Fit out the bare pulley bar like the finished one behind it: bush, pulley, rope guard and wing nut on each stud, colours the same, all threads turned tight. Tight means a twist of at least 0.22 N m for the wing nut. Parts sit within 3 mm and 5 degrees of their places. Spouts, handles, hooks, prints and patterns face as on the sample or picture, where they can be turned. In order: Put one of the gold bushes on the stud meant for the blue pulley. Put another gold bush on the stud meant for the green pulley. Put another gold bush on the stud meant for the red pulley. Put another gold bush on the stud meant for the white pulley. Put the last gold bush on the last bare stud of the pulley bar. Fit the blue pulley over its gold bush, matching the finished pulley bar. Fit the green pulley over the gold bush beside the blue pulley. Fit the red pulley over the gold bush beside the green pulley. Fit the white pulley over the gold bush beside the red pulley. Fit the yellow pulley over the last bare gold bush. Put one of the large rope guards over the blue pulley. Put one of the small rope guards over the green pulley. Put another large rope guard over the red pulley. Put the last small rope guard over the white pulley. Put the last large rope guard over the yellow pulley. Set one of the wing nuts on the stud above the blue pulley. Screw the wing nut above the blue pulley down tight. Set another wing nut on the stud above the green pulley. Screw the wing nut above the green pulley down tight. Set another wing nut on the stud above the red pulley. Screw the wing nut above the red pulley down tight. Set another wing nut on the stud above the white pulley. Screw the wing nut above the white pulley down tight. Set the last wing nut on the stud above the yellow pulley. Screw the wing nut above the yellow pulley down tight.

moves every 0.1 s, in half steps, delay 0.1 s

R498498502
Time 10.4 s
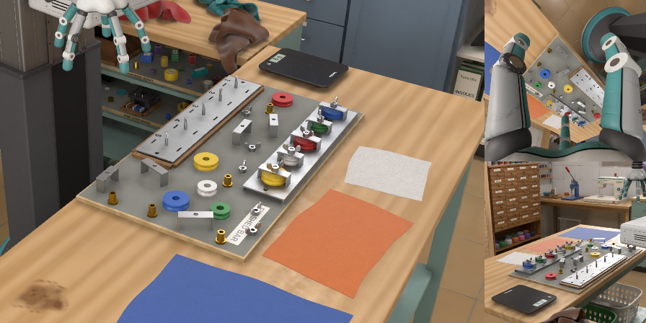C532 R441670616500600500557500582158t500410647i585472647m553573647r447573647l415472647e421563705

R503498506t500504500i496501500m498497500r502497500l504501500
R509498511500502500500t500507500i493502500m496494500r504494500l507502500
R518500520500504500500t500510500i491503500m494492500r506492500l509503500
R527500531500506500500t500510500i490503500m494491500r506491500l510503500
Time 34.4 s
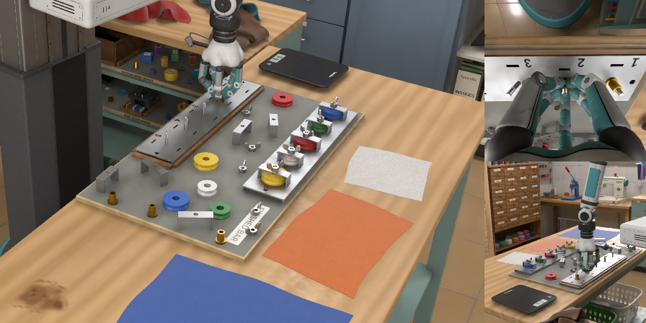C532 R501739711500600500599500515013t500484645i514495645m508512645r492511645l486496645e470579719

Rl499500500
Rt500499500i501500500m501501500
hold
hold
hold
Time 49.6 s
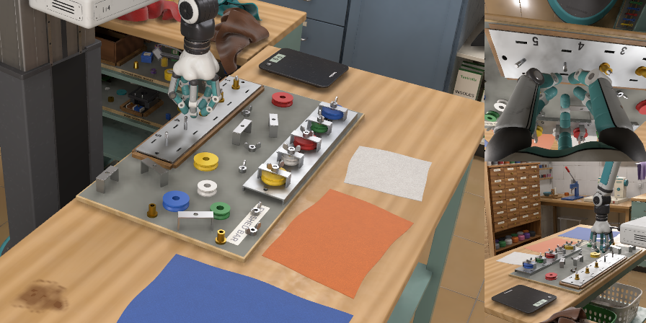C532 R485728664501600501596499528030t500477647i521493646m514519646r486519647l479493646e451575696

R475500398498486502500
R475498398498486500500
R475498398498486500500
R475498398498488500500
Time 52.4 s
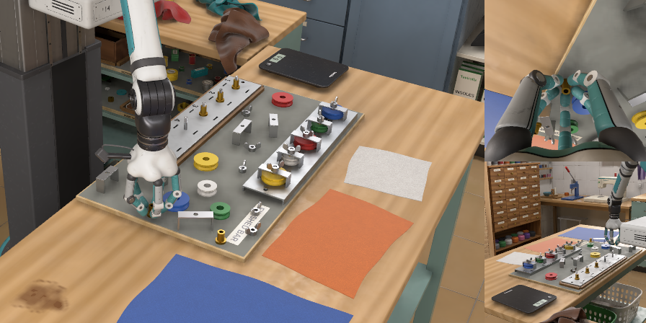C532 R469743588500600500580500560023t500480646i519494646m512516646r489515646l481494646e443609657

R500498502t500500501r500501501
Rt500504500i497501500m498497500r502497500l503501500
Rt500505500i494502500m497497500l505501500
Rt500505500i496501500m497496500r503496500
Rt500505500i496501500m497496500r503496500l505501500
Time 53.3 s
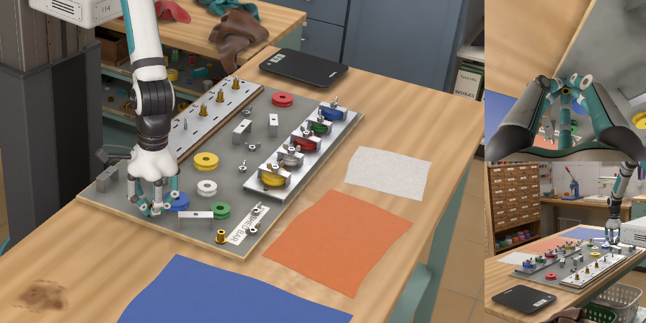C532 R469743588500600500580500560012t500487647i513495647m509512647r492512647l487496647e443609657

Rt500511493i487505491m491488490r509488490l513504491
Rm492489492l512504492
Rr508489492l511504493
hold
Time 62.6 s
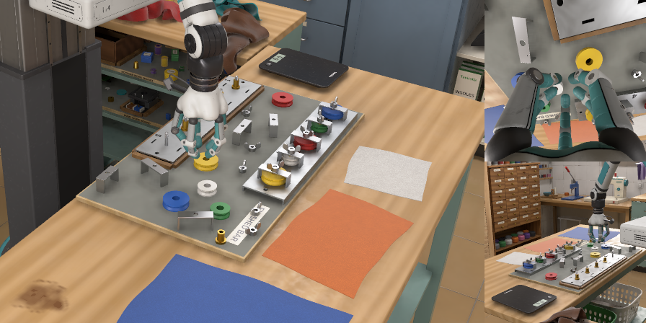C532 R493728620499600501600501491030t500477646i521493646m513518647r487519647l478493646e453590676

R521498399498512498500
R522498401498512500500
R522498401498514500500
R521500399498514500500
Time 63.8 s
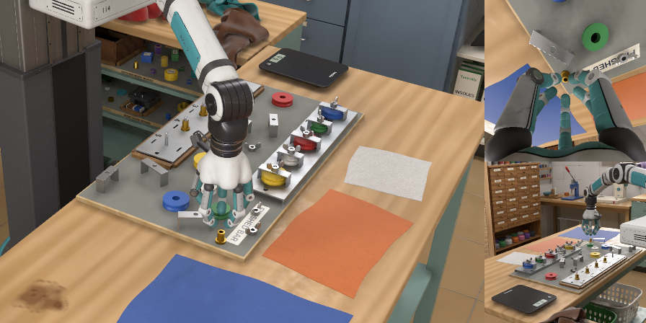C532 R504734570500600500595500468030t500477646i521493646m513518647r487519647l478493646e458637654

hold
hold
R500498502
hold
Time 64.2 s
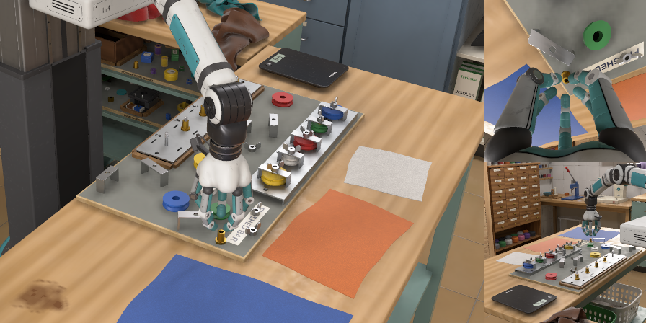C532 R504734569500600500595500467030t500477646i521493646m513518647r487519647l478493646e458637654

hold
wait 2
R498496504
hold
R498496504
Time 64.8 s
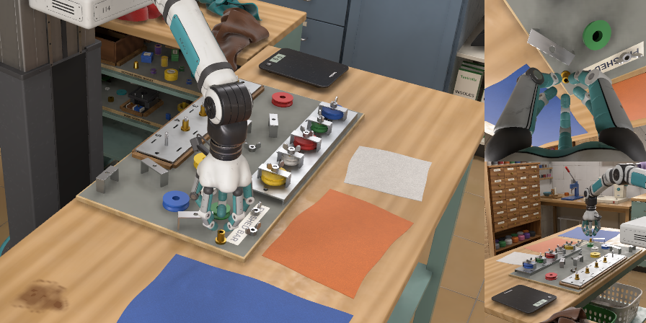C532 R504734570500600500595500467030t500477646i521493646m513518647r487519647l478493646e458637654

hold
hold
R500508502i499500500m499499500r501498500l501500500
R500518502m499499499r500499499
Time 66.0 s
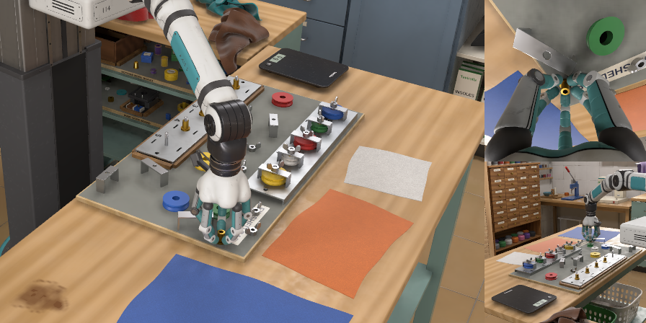C532 R504743570500600500595500467020t500480645i517495645m510513645r490514645l483495645e458644654

Rt500504502i497501502m499498502r501498502l503501502
Rt500506502i500500502m500500502r500499502l500500502
Rt500504500i497501500m497497500r502497500l504501500
Rt500506500i495502500m497496500r503496500l505502500
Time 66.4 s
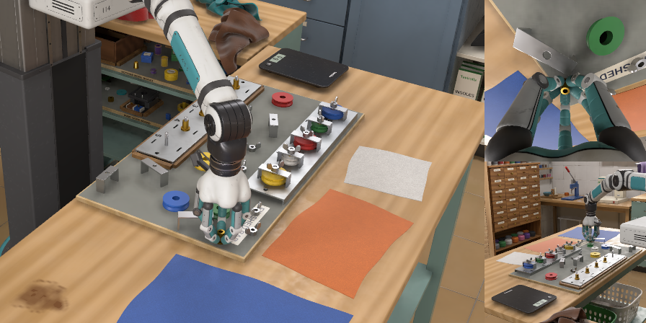C532 R504743570500600500595500467014t500486647i515495646m509512647r491512647l485495647e458644654

Rt500503498i495502498m497496498r503496498l505502498
Rt500507496i491503495m494492494r507491494l509503495
Rt500510493i486505490m491487490r509487490l514504490
Ri487504491m492488491r509488491
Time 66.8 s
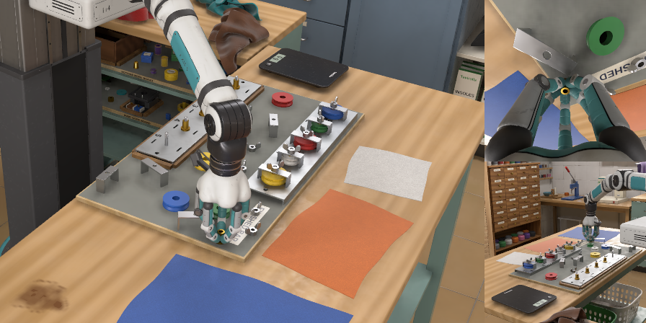C532 R504743570500600500595500467010t500487646i512496646m507510646r492510646l488496646e458644654

hold
hold
R498482502m492489492
R498464504500498500500i488505493
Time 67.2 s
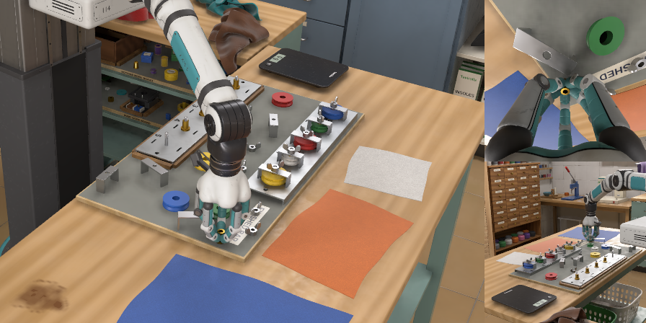C532 R504742570500600500595500467009t500487646i512495645m507510646r492510646l488496645e458643654

R495442513500494500500
R489430525500490500500
R483434544500488500500
R474450561502488500500
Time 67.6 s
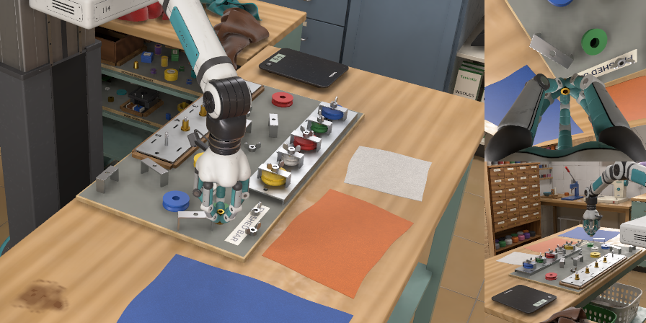C532 R503729574500600499596500473009t500487646i512496646m507510646r492510646l488496645e457625656

R470466576502488500500
R465480586500486500500
R462492595500486502500
R460498599500486502500
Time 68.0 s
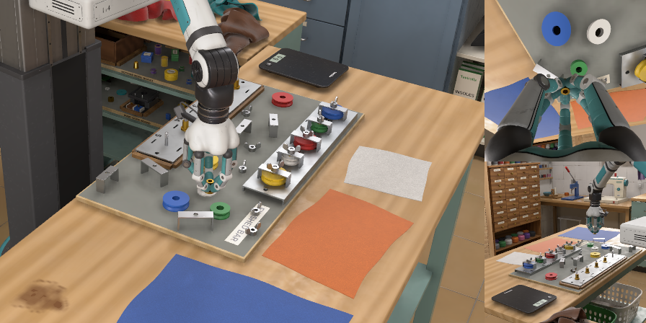C532 R496725592500600499599500483009t500487646i512496646m507510646r492510646l488496645e453604665

R460500599502484500500
R458500599502484500500t500509495i487505492r509489491l512503493
R458498597502486502500
R460498597500486502500
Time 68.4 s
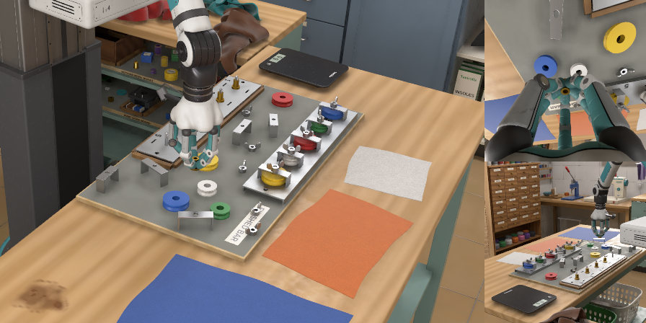C532 R487725612500600500600500494009t500487646i512496646m507510646r492510646l488496645e450590674

R460498597500486500500
R460498597502486500500
R460498597502486500500
R460500597502486500500
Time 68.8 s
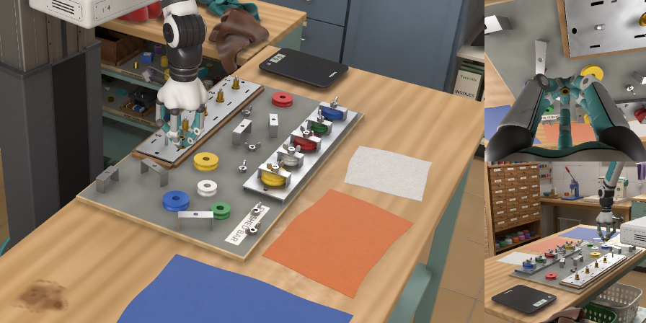C532 R479725633500600499600500505009t500487646i512496646m507510646r492510646l488496645e446580684

R462502593500486500500
R465506584500486502500
R471514565502490502500
R482520540502494500500
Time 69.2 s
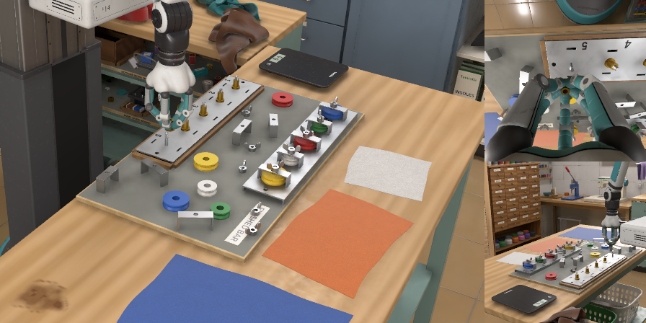C532 R472727650500600500599500514009t500487646i512496646m507510646r492510646l488496645e444575690

R492518517502496500500
R496508504
R498500500
hold
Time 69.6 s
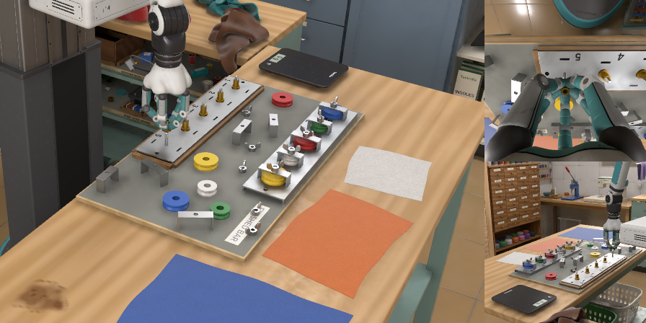C532 R471729653500600500599500516009t500487646i512496646m507510646r492510646l488496645e445576690

Ri487506492l513502493
hold
hold
R498500498
hold
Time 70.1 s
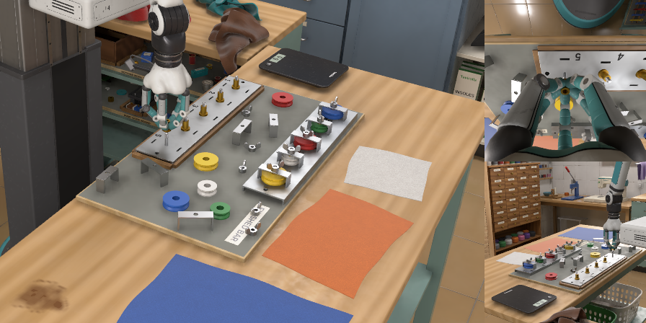C532 R471729652500600500599500516009t500487646i512496646m507510646r492510646l488496646e445576689

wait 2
R498500502
R498502502
R498504502
R498506500
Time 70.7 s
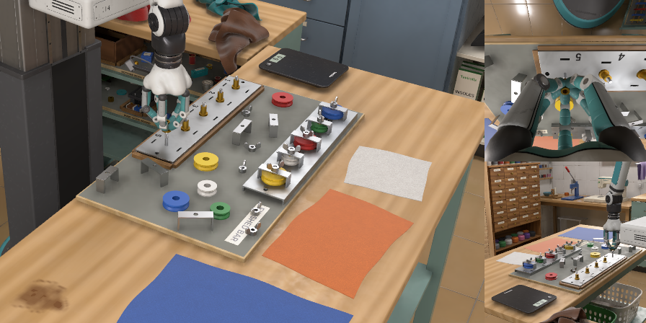C532 R471730653500600500599500516009t500487646i512496646m507510646r492510646l488496646e445576689

R498510500
R498510500
R498510500
R498510500
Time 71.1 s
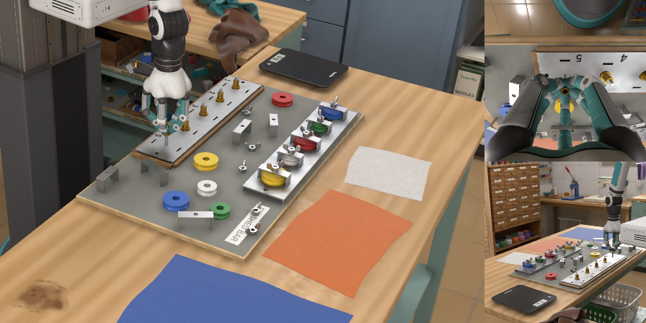C532 R471732652500600500599500516009t500487646i512496646m507510646r492510646l488496646e446578687

R496510502
R498510502
R498510500
R498510500
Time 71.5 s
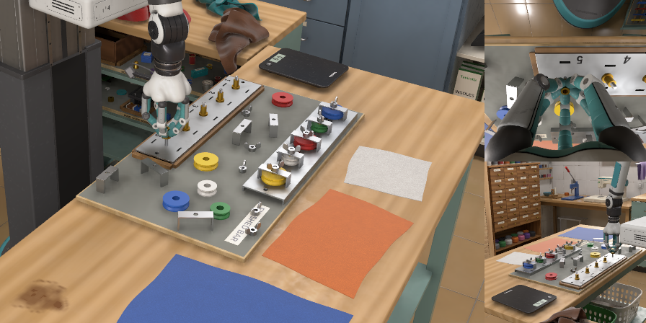C532 R471735653500600500599500516009t500487646i512496646m507510646r492510646l488496646e447579686

R498510500
R498510500
R498510500
R498510500t500508495m492488491r508489492l513503492
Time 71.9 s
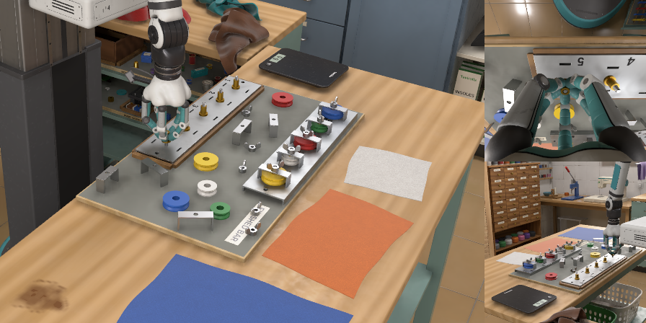C532 R471737652500600500599500516009t500487646i512496645m507510646r492510646l488496646e448581684

R498510502
R498508502
hold
hold
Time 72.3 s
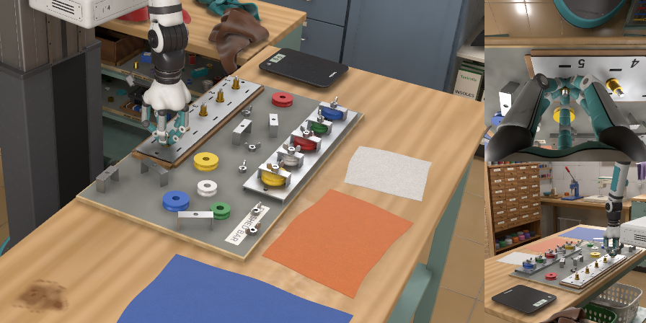C532 R471739653500600500599500516009t500487646i512496645m507510646r492510646l488496646e449582683

R498498500
hold
Rt500505498i492503496m496494496r505494496l507502496
Rt500501500i499500500m500499500r500499500l501500500
Rt500499500i501500500m500501500r500501500l499500500
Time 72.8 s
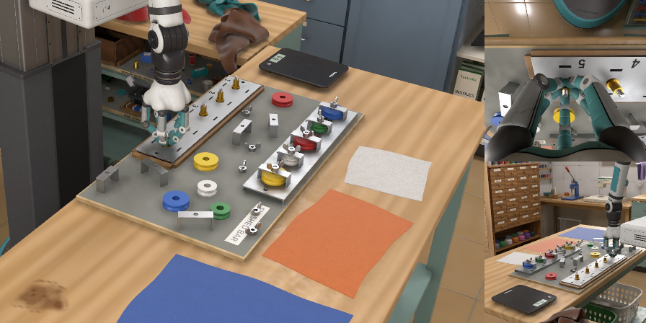C532 R471739652500600500599500516010t500487646i512495646m507510646r492510646l488495646e449582683

Rr500501500
Rt500499499i501500499m500500499r500501499l499500499
Rt500499499m501501499r499501499
Rt500496499i504499499m502503499r498503499l496498499
Rt500497500m503503500l497498500
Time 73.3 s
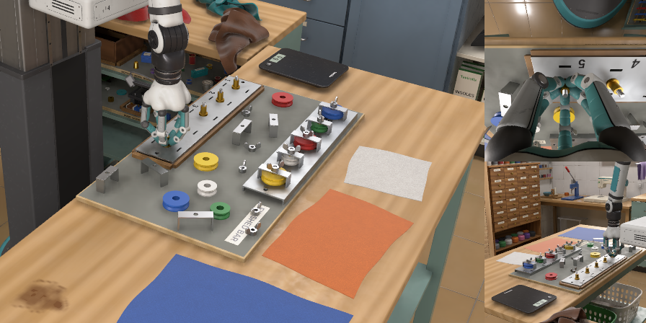C532 R471739652500600500599500516014t500485646i514495646m509512646r491512646l486495646e449582683

Ri503499500
Rt500498501i502500501m502502501r499502501l498500501
Rm501502501r499502501l498500501
Ri501500501
hold
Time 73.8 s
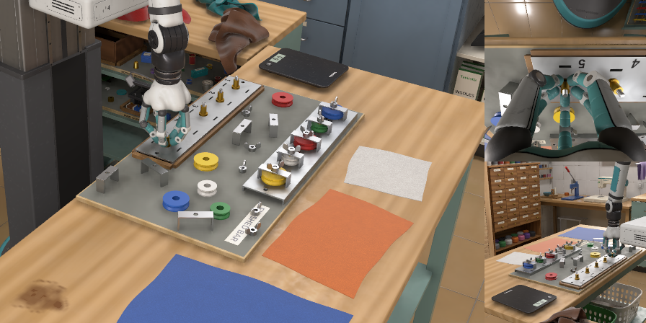C532 R471739652500600500599500516023t500481646i518494646m511515646r488515646l482494646e449582683

hold
R498486500l499500500
R498470498t500498500i502499500m501502500r499502500l497500500
R500456486498502500500t500494500i506498500m503505500r497505500l494498500
R505450469498504500500t500491500i509497500m505508500r495508500l491497500
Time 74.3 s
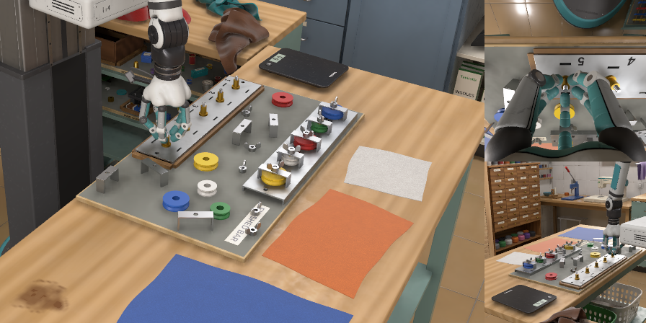C532 R471734651500600500599500515026t500479646i520493646m512517646r488517646l480493646e447579686

R510462441500506500500t500489500i511497500m507509500r493509500l489497500
R513480416502510500500t500489500i511496500m507510500r493510500l489496500
R514492404500510500500t500489500i512496500m508510500r493510500l488496500
R514496404500510500500t500489500i511496500m507510500r493510500l489496500
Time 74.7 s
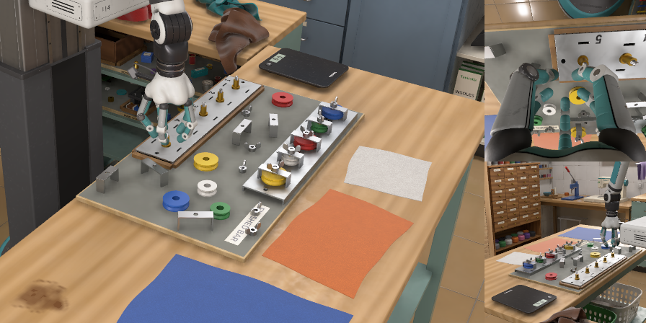C532 R474729635500600500600500509052t500465646i532489646m520528646r480528646l468489646e445580682

R516498406500510500500
R516500406500510500500
R516500406498510498500
R514502408498510498500
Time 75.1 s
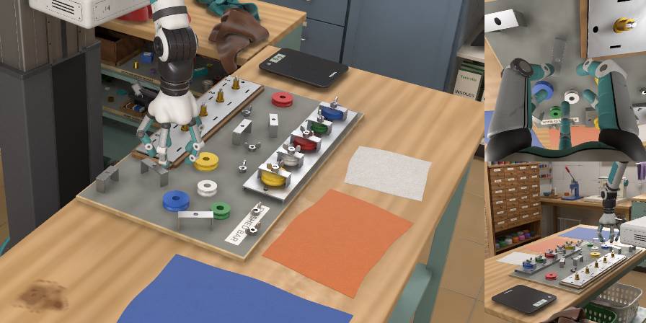C532 R478729615500600501600500502069t500458646i540487646m525534646r475534646l460487646e446589673

R513510416498510500500
R510520428498508500500
R505526457498506500500
R502524484
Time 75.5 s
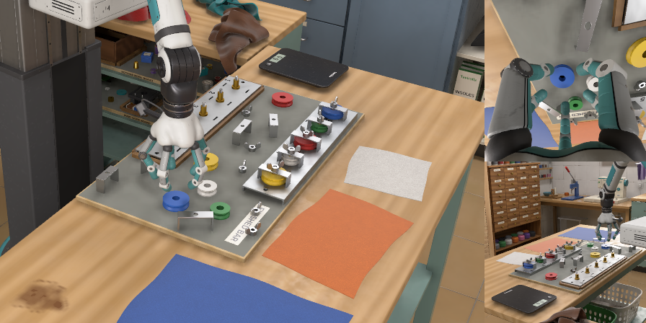C532 R480733600500600500600500496069t500458646i540487646m525535646r475535646l460487646e448599665

R500514498
hold
hold
hold
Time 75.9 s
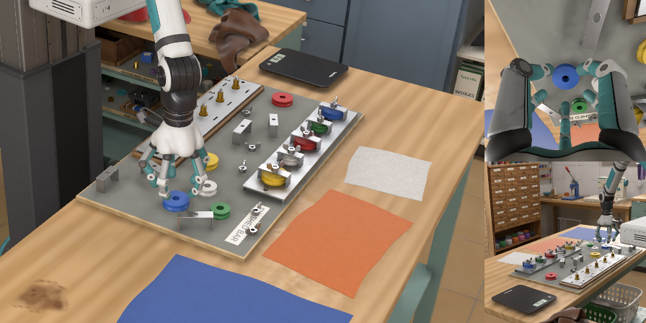C532 R480735599500600500600500496069t500458646i540487646m525535646r475535646l460487646e448600664

R500498502500502500500
hold
R498504502t500502500i498501500m499498500r501498500l502501500
R498516502i497501500m498497500r502497500l503501500
R498526502t500506499i492503498m495493498r505493498l508503498
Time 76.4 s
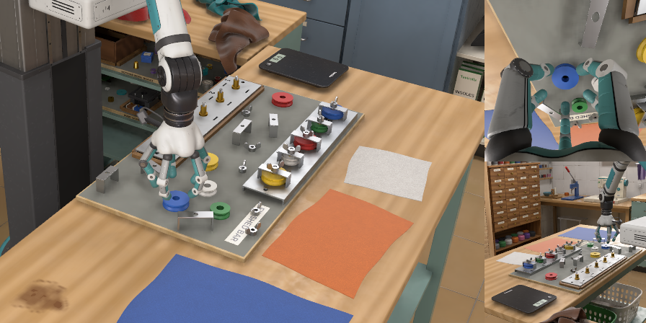C532 R480736599500600500600500495067t500459646i539487646m524534646r475534646l461487646e448601664

R500534502t500501500i499500500m499499500r501499500l501500500
R500534500t500502500i497501500m498497500r502498500l503501500
R498528502t500498500i503499501m502502501r498502501l497499501
R498514502t500499501
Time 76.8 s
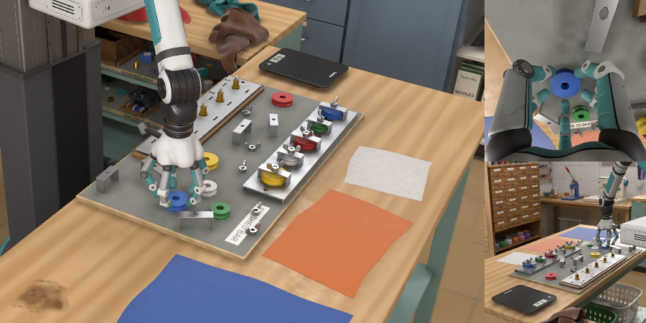C532 R480743599500600500600500495060t500461646i536488646m522530646r478531646l464488646e450606661

R498504502
hold
Rt500501500i499500501m499499501r501500501l501500501
Rt500505500i496501501m497497501r503497501l504502501
Rt500506499m497496500
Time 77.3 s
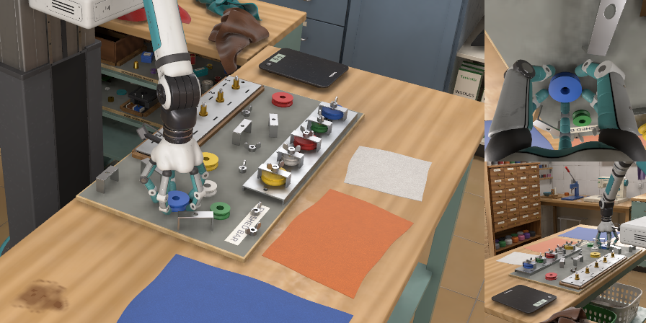C532 R480745599500600500600500495061t500462647i537488647m523531647r477532647l463488647e450606661

Rt500506500i495502500m496495500r503495500l505502500
Rt500505500i494502500m496495500r503495500l506502500
Rt500502500i496501499m498497499r502496499l504501499
Rt500506497i492503496m495492496r506492496l509503496
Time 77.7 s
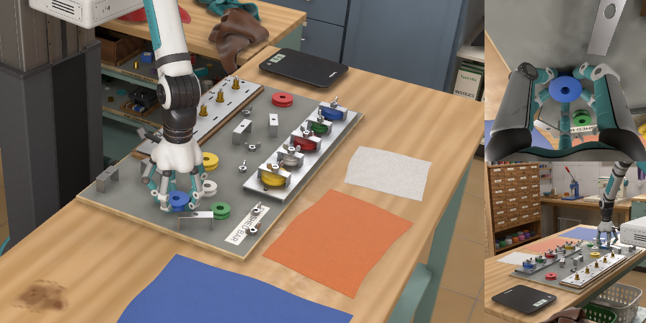C532 R480744599500600500600500495053t500466647i532489647m520528647r480528647l468490647e450606661

Rt500510495i487504494m491488493r509488493l514504493
Rt500511495i486505494m490487493r510487493l514505493
Rm491488494r509488494l513504495
hold
Ri487504495
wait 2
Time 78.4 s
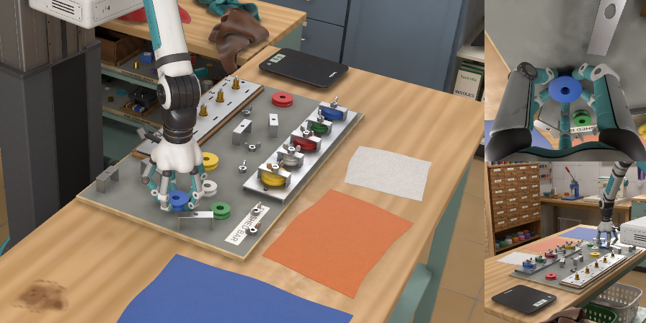C532 R480745599500600500600500495050t500467646i531490646m520526646r480527646l469490646e450606661

hold
hold
R500498502
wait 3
R498482502m490489494r509489495
R499462506
R502436518500498498500
R506424538500496500500
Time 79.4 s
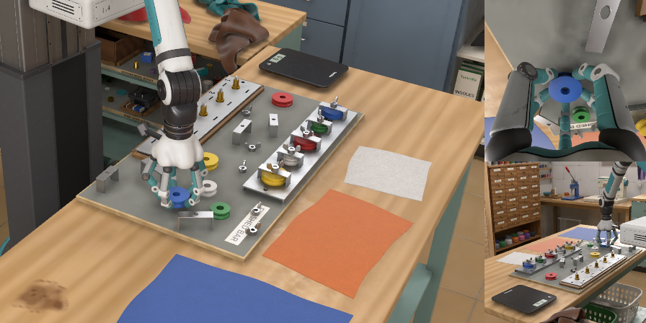C532 R480740600500600500600500495050t500467646i531490646m520526646r480527646l469490646e449601664

R515434567500494500500
R520456592
R523478604502496500500
R524490608502494500500
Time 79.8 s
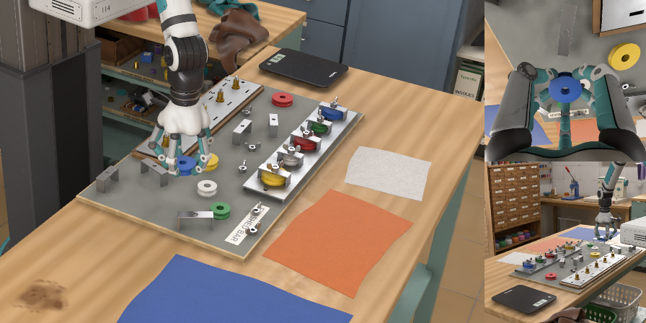C532 R484728615500600499600500498050t500467646i531490646m520526646r480527646l469490646e449588676

R524498610
R524498610500496500500
R522498608500494500500
R522498608
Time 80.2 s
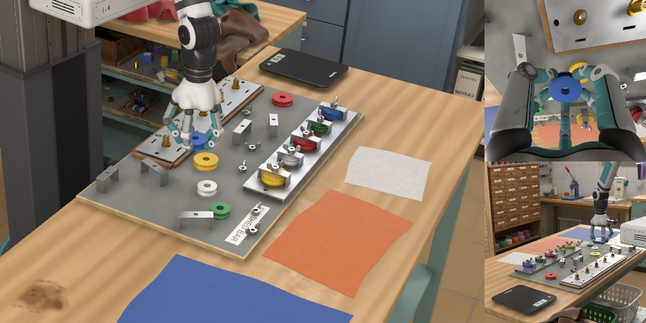C532 R490727638500600499600500502050t500467646i531490646m520526646r480527646l469490646e452581687

R524500608502496500500
R524498608502494500500
R524498608
R522498608502496500500
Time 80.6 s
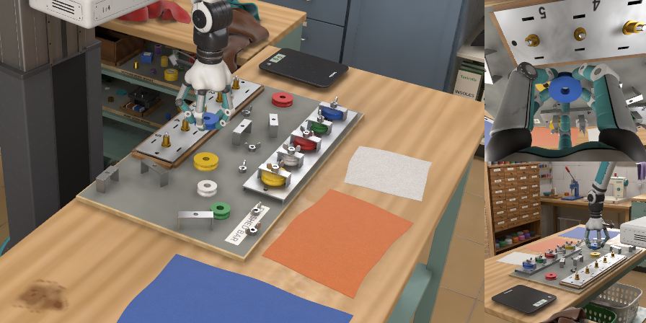C532 R495727662500600499600500506050t500467646i531490646m520526646r480527646l469490646e456577698

R522498608502494500500
R522498608
R524498608500496500500
R524500608502494500500
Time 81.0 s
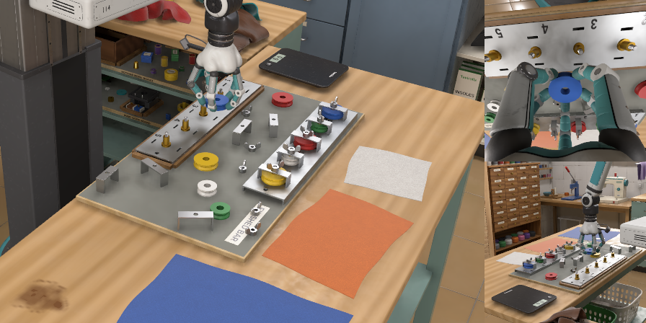C532 R500727685500600499600500508050t500467646i531490646m520526646r480527646l469490646e459574709

R523498606502494498500
R521498606502496498500
R521498606502496500500i488504495m490489494l513503495
R523500606502496500500
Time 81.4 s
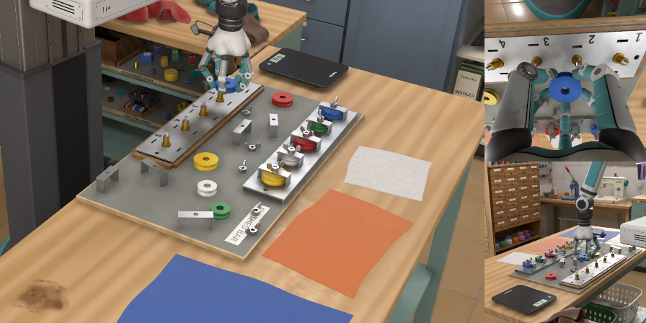C532 R505727708500600499599500512050t500467646i531490646m520526646r480527646l469490646e462573721

R523504602502496500500
R520508590502496500500
R513516563502496500500
R506520534
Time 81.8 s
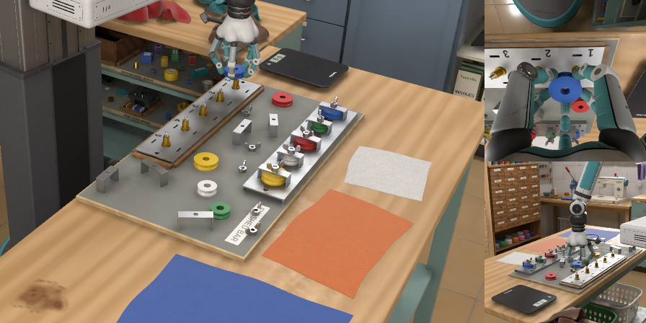C532 R510729729500600499599501515050t500467646i531490646m519527646r480527646l469490646e466575730

R501514512
R500504502
hold
hold
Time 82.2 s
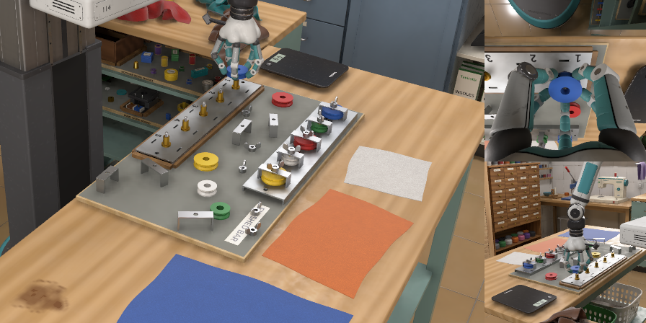C532 R511732731500600500599500516050t500467646i531490646m519527646r480527646l469490646e468577731

R498498498
hold
R498498496
hold
hold
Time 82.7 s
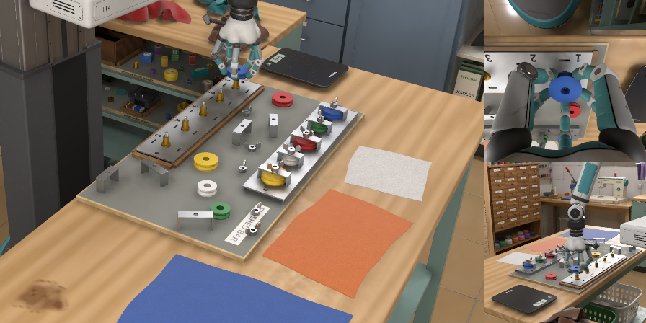C532 R511732731500600500599500516050t500467646i531490646m519527646r480527646l469490646e468577731

R496498498
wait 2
R498500500
R496502500
R496504498
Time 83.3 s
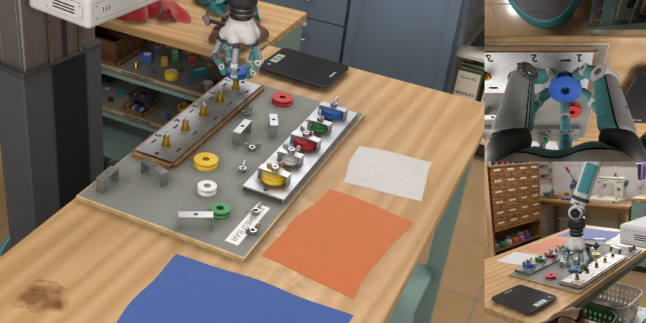C532 R511732731500600500599500516050t500467646i531490646m519527646r480527646l469490646e468577731

R496506498
R498508500i488503495r510490494
R498510500
R498510500
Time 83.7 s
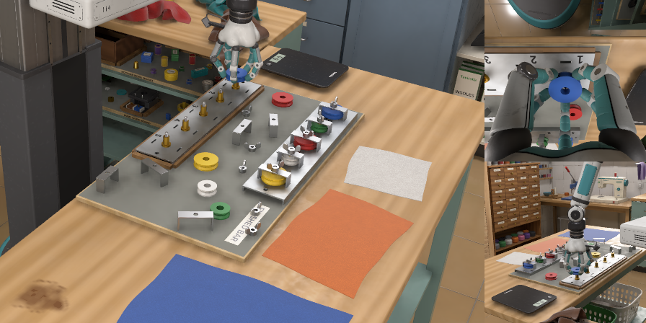C532 R511734731500600500599500516050t500467646i531490646m519526646r481527646l469490646e470578731

R498506498
R500500498
hold
R498500502
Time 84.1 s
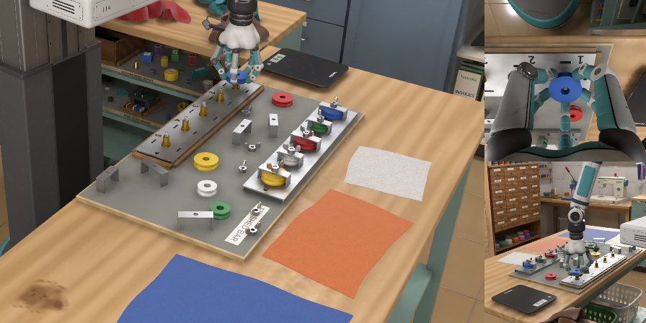C532 R511735731500600500599500516050t500467646i531490646m519526646r481527646l469490646e470579731

R496500504
R492500503
R492500499
R493498495
